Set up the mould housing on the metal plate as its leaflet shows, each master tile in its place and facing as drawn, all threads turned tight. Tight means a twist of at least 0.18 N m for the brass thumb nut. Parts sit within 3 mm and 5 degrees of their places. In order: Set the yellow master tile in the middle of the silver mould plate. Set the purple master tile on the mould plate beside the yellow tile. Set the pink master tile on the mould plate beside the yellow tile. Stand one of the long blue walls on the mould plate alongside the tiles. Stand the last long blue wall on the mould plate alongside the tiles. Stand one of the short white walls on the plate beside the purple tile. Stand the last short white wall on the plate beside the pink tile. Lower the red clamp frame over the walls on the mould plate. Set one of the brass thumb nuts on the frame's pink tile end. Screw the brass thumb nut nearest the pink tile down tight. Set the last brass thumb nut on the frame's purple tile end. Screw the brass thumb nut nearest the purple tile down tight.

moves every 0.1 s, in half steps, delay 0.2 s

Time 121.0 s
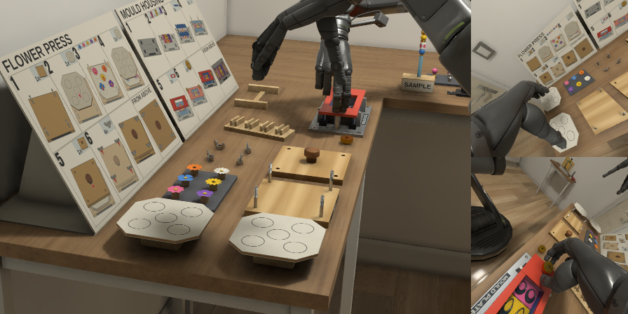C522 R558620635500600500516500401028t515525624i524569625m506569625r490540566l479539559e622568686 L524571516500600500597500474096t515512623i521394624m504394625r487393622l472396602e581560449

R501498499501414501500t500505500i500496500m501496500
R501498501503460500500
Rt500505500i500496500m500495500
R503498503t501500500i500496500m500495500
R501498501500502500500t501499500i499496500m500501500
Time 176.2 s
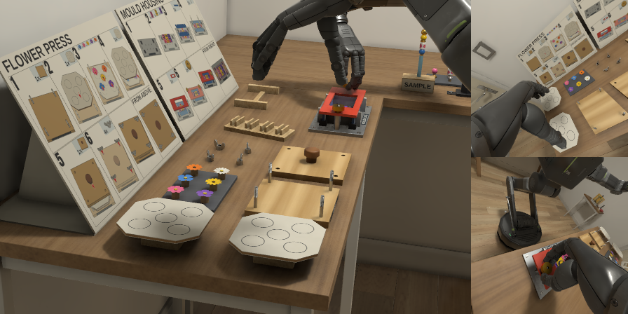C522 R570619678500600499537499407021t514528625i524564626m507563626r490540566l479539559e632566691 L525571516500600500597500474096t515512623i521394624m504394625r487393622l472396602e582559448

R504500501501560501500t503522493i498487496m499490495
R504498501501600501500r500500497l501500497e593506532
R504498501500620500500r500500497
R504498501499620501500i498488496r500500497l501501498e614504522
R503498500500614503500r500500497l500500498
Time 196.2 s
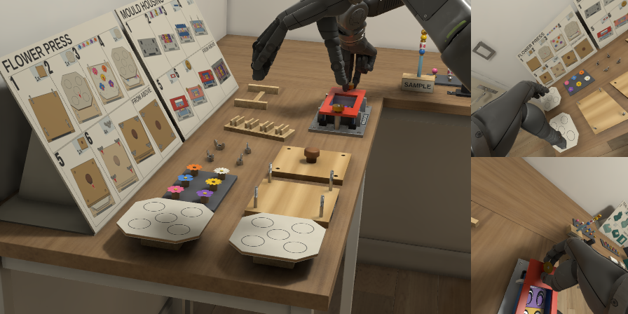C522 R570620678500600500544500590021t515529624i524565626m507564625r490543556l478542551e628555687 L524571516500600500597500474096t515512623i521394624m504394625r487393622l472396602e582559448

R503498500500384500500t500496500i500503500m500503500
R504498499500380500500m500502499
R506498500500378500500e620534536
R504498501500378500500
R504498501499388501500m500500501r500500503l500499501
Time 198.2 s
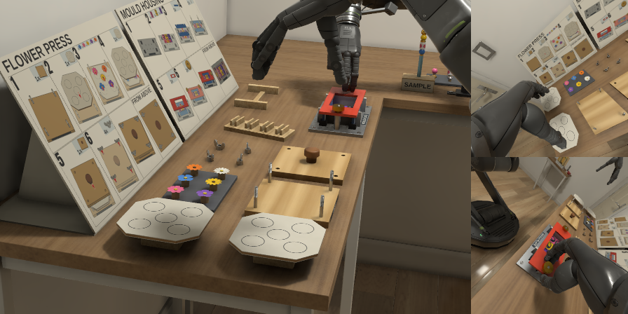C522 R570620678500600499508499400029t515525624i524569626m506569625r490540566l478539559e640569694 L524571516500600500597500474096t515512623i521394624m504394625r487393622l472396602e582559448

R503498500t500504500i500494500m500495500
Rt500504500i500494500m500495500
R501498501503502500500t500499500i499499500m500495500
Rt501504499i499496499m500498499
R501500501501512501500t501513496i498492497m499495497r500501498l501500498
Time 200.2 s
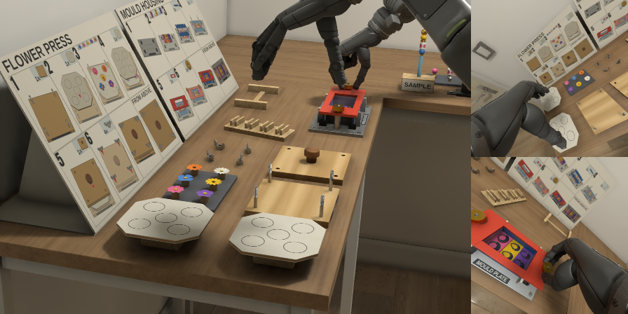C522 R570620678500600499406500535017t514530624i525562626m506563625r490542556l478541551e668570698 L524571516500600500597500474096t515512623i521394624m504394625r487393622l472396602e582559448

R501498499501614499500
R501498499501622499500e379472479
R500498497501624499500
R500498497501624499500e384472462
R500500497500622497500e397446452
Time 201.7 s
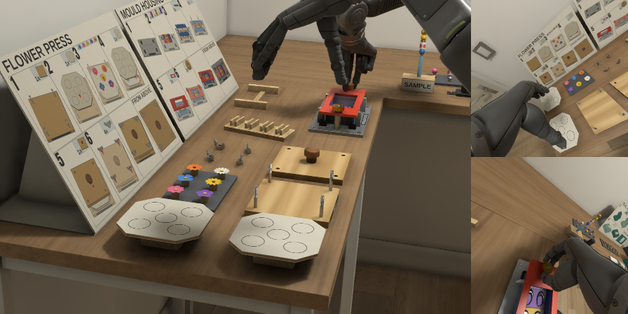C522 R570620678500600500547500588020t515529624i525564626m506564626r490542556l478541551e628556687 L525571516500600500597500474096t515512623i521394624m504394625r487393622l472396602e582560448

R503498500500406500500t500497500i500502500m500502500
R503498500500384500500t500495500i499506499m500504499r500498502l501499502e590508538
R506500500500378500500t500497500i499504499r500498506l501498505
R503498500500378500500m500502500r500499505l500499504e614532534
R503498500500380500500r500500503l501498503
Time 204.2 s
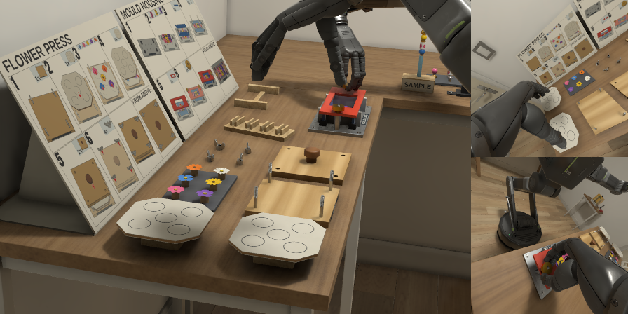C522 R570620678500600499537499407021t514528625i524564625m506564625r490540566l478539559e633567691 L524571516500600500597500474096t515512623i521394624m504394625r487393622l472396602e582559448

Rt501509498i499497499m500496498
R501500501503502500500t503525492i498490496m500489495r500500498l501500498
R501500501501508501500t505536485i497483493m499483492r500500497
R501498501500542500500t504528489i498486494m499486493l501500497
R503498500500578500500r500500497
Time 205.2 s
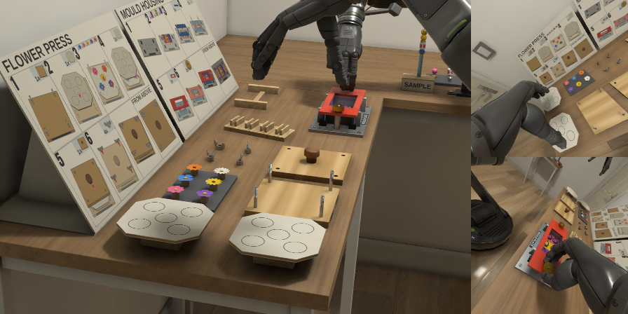C522 R570620678500600500456500410016t514531624i525562625m506563625r490540560l479540555e654568697 L525571516500600500597500474096t515512623i521394624m504394625r487393622l472396602e582559448

R504498499501596501500l500501498
R504498499501590501500l500501498
R501498499500588503500
R501498499499586501500r500501499l500501499
R501498499500584500500e504492501
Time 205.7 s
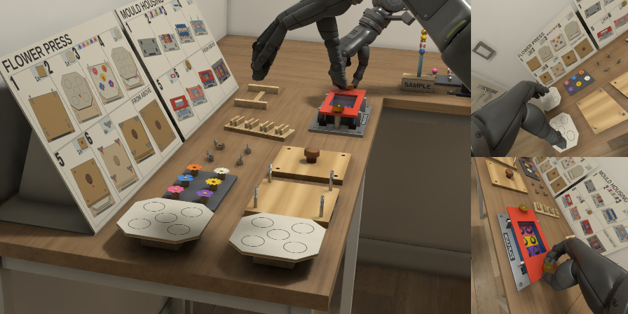C522 R570620678500600500404500473016t513531624i523562625m507563625r490541557l478541552e670571698 L524571516500600500597500474096t515512623i521394624m504394625r487393622l472396602e582559448

R501498499500584500500t507534485i498482493m498481491r500501499
R501498499500588500500t507537482i498480492m498479490r499501499
R501498499500590500500t507532486i498483494m498482492
R501496499500562500500t507528488i496486495m497483492r500501499e458482500
Rt510532485i495485494m496480490
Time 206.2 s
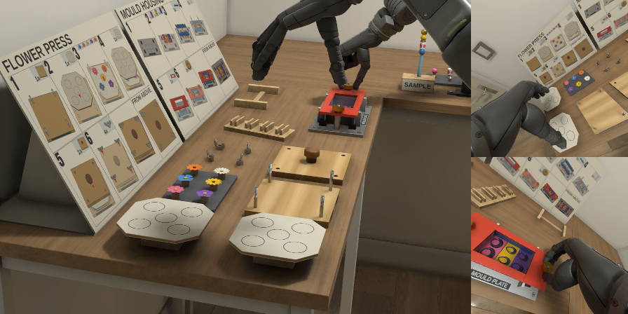C522 R570620678500600500412500548016t511531624i526561625m509564626r490542556l478542551e665568698 L524571516500600500597500474096t515512623i521394624m504394625r487393622l472396602e582559448

Rt511536483i496483493m498479489r500501500
Rt511538481i497481492m499479489
hold
hold
hold
hold
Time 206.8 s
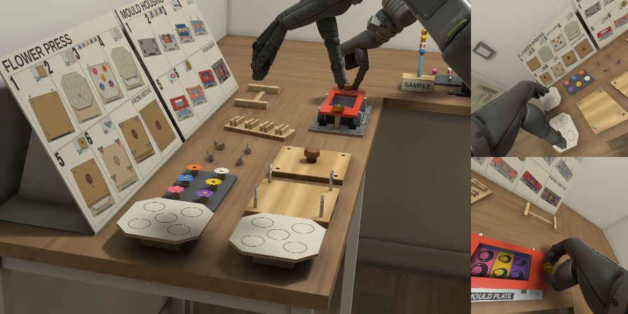C522 R570620678500600500418500558015t513532624i526561625m505563625r490543556l478542551e663567697 L524571516500600500597500474096t515512623i521394624m504394625r487393622l472396602e582559448

hold
Rm500482491
hold
R500496497500502500500
R500496497500514500500i494480491
R501496499500526500500
R501496499501532501500
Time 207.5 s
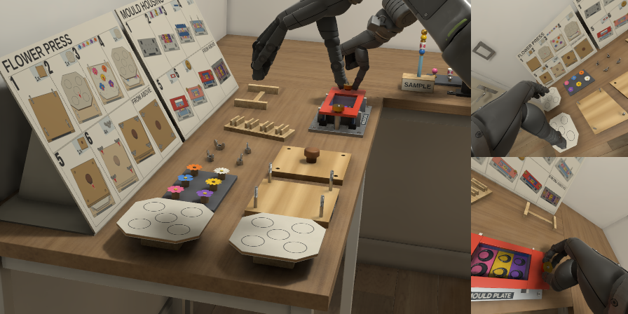C522 R570620678500600500419500559014t513532623i526561625m503560624r490543556l478542551e662567697 L524571516500600500597500474096t515512623i521394624m504394625r487393622l472396602e582559448

R501496499500532500500
R500496500501522499500
hold
hold
Rt512537481i495479491
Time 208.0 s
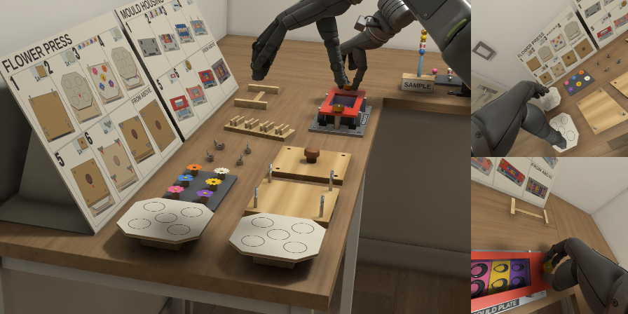C522 R570620678500600500435500576014t511532623i526561625m503560624r490543556l478542551e657565697 L524571516500600500597500474096t515512623i521394624m504394625r487393622l472396602e582559448

hold
hold
Rt512537481i492479490
hold
hold
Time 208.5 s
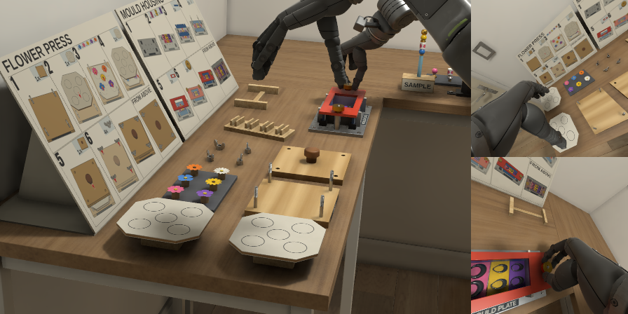C522 R570620678500600500435500576013t512532623i527561625m503560624r490543556l478542551e657565697 L525571516500600500597500474096t515512623i521394624m504394625r487393622l472396602e582559448

R501498499499510501500
R503498500499520501500
R501496499500526500500e473484496
R501496499501526499500
hold
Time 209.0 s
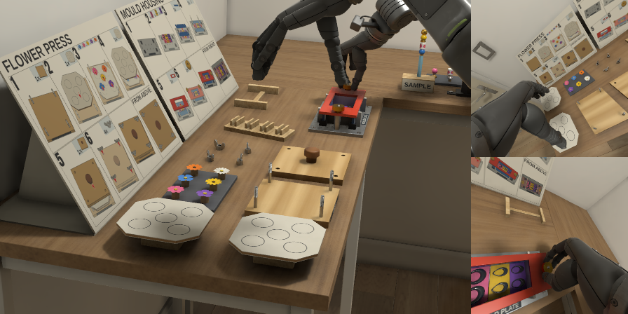C522 R570620678499600500443500582014t513532624i523562625m502560624r490543556l478542551e654564696 L524571516500600500597500474096t515512623i521394624m504394625r487393622l472396602e582559448

R503498500500506500500
hold
hold
hold
hold
hold
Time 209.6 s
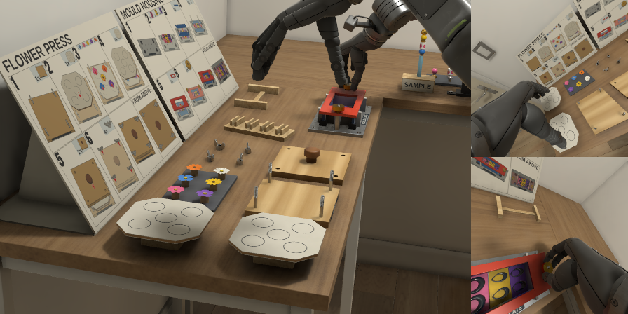C522 R570620678500600500448500586014t512532623i523563625m502560624r490543556l478542551e652563696 L524571516500600500597500474096t515512623i521394624m504394625r487393622l472396602e582559448

R503496500500516500500
R501496499500528500500
R501496499500522500500
Rm502485493
hold
hold
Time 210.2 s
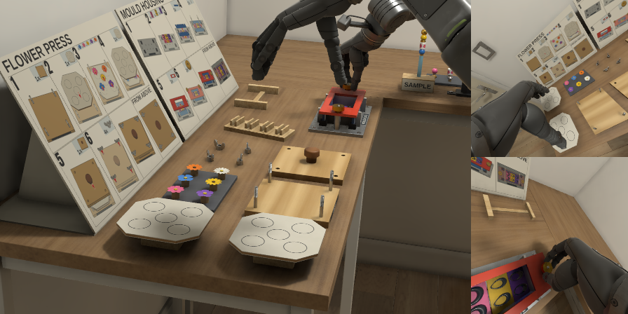C522 R570620678500600500460500592015t511532623i522563625m503560624r490543556l478542551e649563695 L524571516500600500597500474096t515512623i521394624m504394625r487393622l472396602e582559448

hold
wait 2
R500498497500512500500
R499498499500522500500
R499498499500526500500
R500498497500524500500
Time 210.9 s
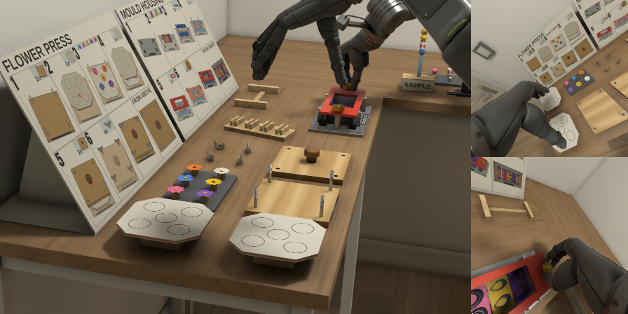C522 R570620678500600500466499594015t510532623i522563625m504561625r490543556l478542551e646562695 L525571516500600500597500474096t515512623i521394624m504394625r487393622l472396602e582559448

R501498499500516500500
hold
R501496499t517537481m501483491
hold
hold
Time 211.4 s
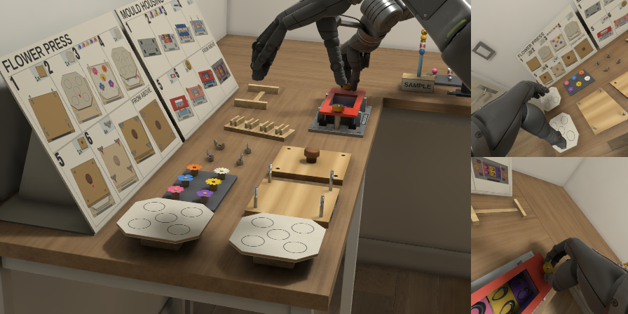C522 R570620678500600501477499597015t509532623i522563625m505561625r490543556l478542551e643562694 L524571516500600500597500474096t515512623i521394624m504394625r487393622l472396602e582559448

hold
hold
Rt518538480m499483492
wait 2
R500498497499512501500
R500498497499522501500
R499496499500526500500e475490491
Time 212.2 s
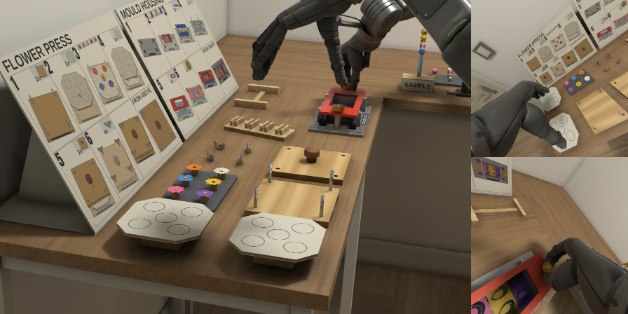C522 R570620678500600501477499597015t510532623i523563625m506561625r490543556l478542551e643562694 L525571516500600500597500474096t515512623i521394624m504394625r487393622l472396602e582559448

R499496499499526499500
R499496499500518500500t519538480
hold
hold
hold
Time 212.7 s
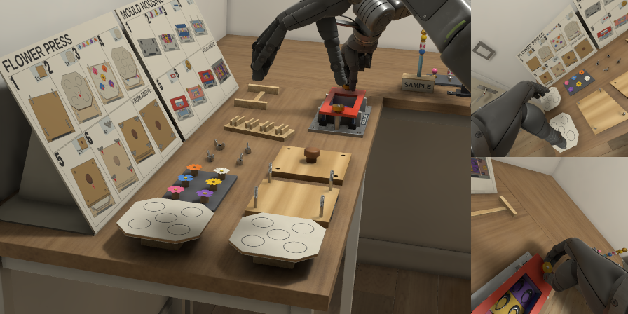C522 R570620678500600500494500600016t510532623i523563625m506562625r490543556l478542551e639561693 L524571516500600500597500474096t515512623i521394624m504394625r487393622l472396602e582559448

R501498499
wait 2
R501498499500516500500
R500498497500528500500
R500498497500522500500t511539480
R501498499500510500500
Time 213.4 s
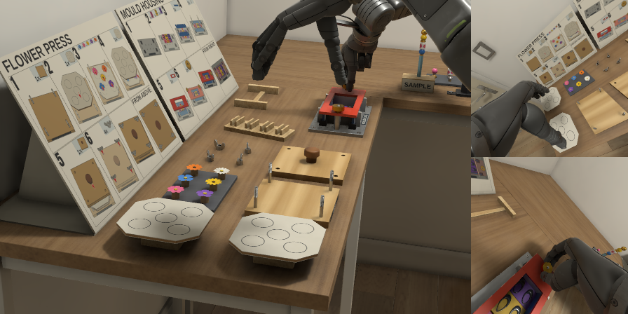C522 R570620678500600500501500600016t516531624i523563625m506562625r490543556l478542551e637561692 L525571516500600500597500474096t515512623i521394624m504394625r487393622l472396602e582559448

hold
hold
R501498499
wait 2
Rt506521493i499488496m499490496
Rt500499500i500499500m500499500
Ri500501500m500501500
Rt501499500i499502500m500501500
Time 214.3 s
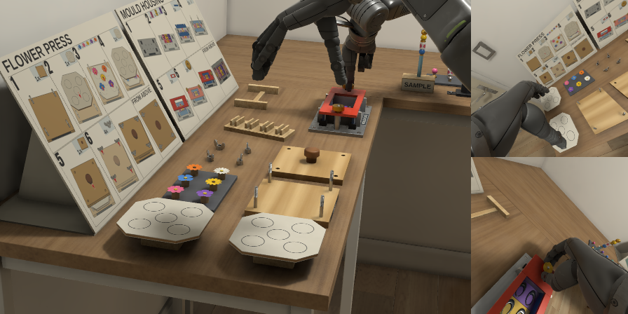C522 R570620678500600501507499600017t514531624i523563625m506563625r490543556l478542551e636561691 L524571516500600500597500474096t515512623i521394624m504394625r487393622l472396602e582559448

Rt501499500i499502500m500501500
Rt501498500i499502500m500502500
Rt501491500i500508500m500508500r500498503l501498502
Rt500493500i500509499m500508499r500499503l501497503
Rt500496500i501505499m500504499r500498506l501498505
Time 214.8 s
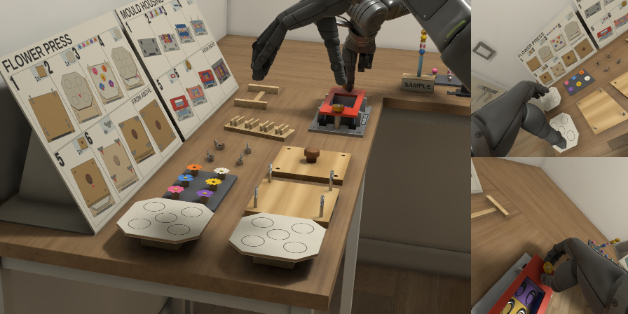C522 R570620678500600500508500600027t515526624i523568626m506568626r490543557l478541551e636561691 L524571516500600500597500474096t515512623i521394624m504394625r487393622l472396602e582559448

Ri501499500r500500504
Rt500501500m500499500r500500502l500500503
R503496500r500500502
R503486500r500500502l500500502
R501468501r500500502
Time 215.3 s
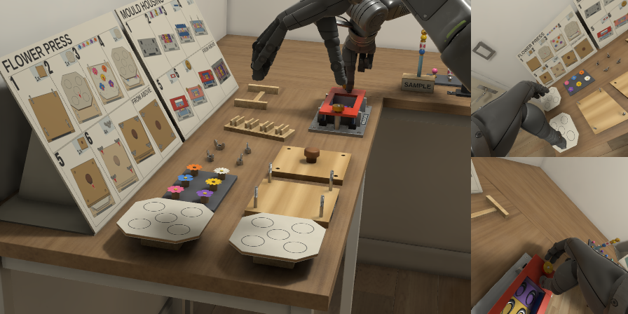C522 R570620678500600501508499600034t515522624i524571625m506572625r490541562l478539557e636561691 L524571516500600500597500474096t515512623i521394624m504394625r487393622l472396602e582559448

R504444493500494500500t500493500i500507500m500506500r500500502l501500502e507474499
R512424477500482500500t500488500i500512500m500512500e517454494
R519420459500466500500t500483500i500516500m500516500r500499501e528450497
R526432444500452500500r500499501
R530450437499444499500i500506500
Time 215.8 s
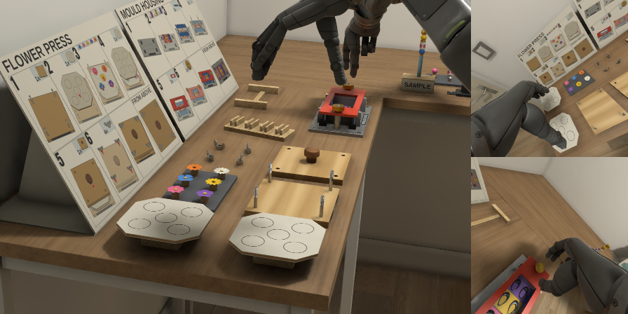C522 R572605673500600501495499600057t515511624i524583625m506583625r490541565l479539559e640553691 L524571516500600500597500474096t515512623i521394624m504394625r487393622l472396602e582559448

R530460434499440499500
R529462435500442500500
R527464439500446500500
R523470452500458500500
R516480468499472501500
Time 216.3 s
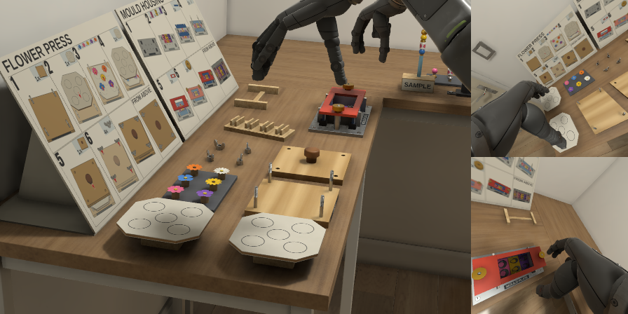C522 R579594657500600501446499584070t515504624i524589625m506589625r490540566l479539559e648550692 L524571516500600500597500474096t515512623i521394624m504394625r487393622l472396602e582559448

R509488483497486500500
R504494493499492499500
R501496496
R503498497
Re504492499
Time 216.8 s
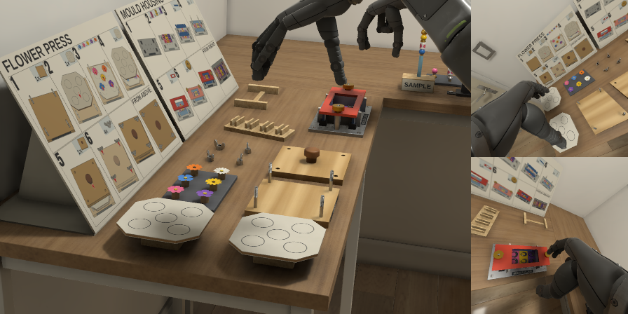C522 R581592652500600500434500575070t515504624i524589625m506589625r490540566l479539559e649550693 L524571516500600500597500474096t515512623i521394624m504394625r487393622l472396602e582559448

hold
hold
hold
hold
hold
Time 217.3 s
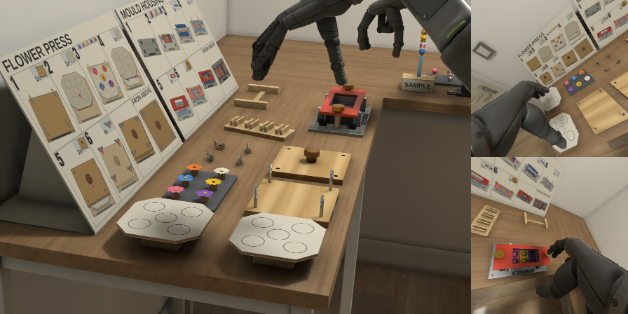C522 R581592652500600500434500575070t515504624i524589625m506589625r490540566l479539559e650549692 L524571516500600500597500474096t515512623i521394624m504394625r487393622l472396602e582559448

hold
hold
hold
hold
hold
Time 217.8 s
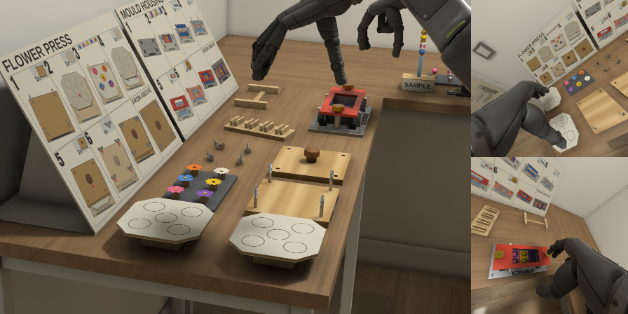C522 R581592652500600500434500575070t515504624i524589625m506589625r490540566l479539559e650549692 L524571516500600500597500474096t515512623i521394624m504394625r487393622l472396602e582559448

done
